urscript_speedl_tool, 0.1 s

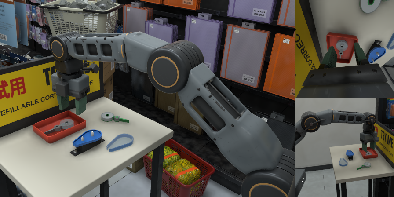R -211 430 789, -1 100 1, 92 1 -40, 50. Base. Camera 497, 2 45 89, 100 -4 0

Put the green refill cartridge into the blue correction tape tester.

speedl(in_tool([0.030, 0.036, 0.004, 0.05, -0.01, -0.69]), a=5)
rq_move(120)
set_base([0.000, 0.000, 0.00])
